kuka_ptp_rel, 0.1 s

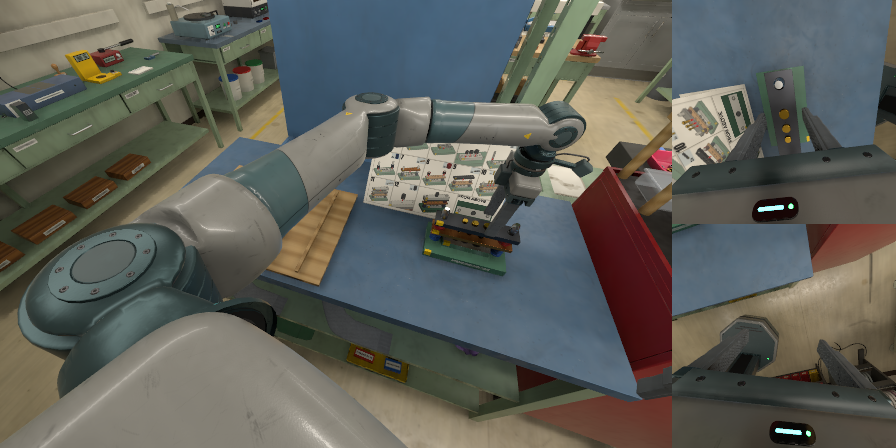R joints 69 54 -50 133 -83 115 -103, 439 -284 232, 0 0 -100, 0 -100 0, 128. L joints 85 14 -86 70 -95 91 -12, 715 55 138, 0 0 -100, -92 -39 0, 66. Torso joints 731. Base. Head 42 48. Camera 115 51 634, 49 45 -75, 67 -74 0

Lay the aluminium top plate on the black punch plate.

L: PTP_REL {A1 0.59, A2 1.58, A3 0.45, A4 2.43, A5 0.54, A6 0.87, A7 4.82}
